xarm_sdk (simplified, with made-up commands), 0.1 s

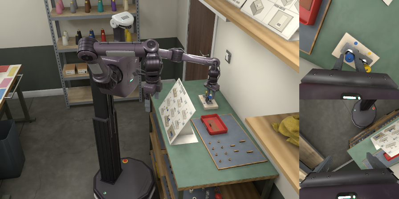R 396 -347 496, 0 0 -100, 0 100 0, 110. L 568 460 86, 0 0 -100, -86 51 0, 33. Base. Camera 792 -1378 1238, -31 78 -55, 93 36 -1
right.set_servo_cartesian([395.8, -347.4, 496.4, 180.0, -0.1, 180.0])
right.set_gripper_position(850)
left.set_servo_cartesian([568.5, 460.2, 86.2, 179.8, -0.2, -120.4])
left.set_gripper_position(258)
base.move(0.0, 0.0, 0.0)

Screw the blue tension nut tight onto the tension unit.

right.set_servo_cartesian([395.8, -347.5, 496.4, 180.0, -0.1, 180.0])
left.set_servo_cartesian([568.8, 460.6, 86.3, 179.8, -0.1, -119.4])
left.set_gripper_position(96)
base.move(0.0, -0.1, 0.0)
